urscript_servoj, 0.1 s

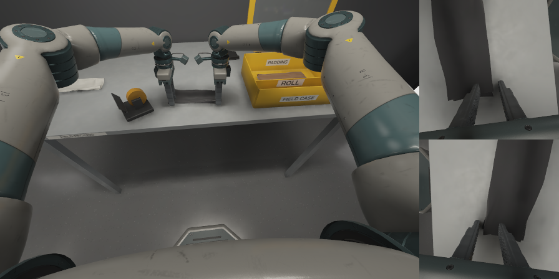R joints 95 15 -112 64 -73 76 -40, 723 -109 868, -6 1 -100, 100 -8 -6, 39. L joints 95 13 -113 58 -72 77 -53, 741 107 868, -6 1 -100, -100 8 6, 39. Torso joints 671. Base. Head -6 54. Camera 122 -11 1386, 58 -6 -81, -10 -100 0
servoj([1.6615, 0.2637, -1.9516, 1.1232, -1.2807, 1.3310, -0.6971]) # right
rq_move(177) # right
servoj([1.6543, 0.2246, -1.9671, 1.0209, -1.2584, 1.3409, -0.9185]) # left
rq_move(176) # left
set_torso([0.671])
set_base([0.000, 0.000, 0.0000])
set_head([-0.0991, 0.9495])

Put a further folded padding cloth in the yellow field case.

servoj([1.6504, 0.2497, -1.9493, 1.0858, -1.2727, 1.3410, -0.7186]) # right
servoj([1.6420, 0.2114, -1.9639, 0.9794, -1.2500, 1.3531, -0.9441]) # left
set_base([-0.003, -0.001, -0.0005])
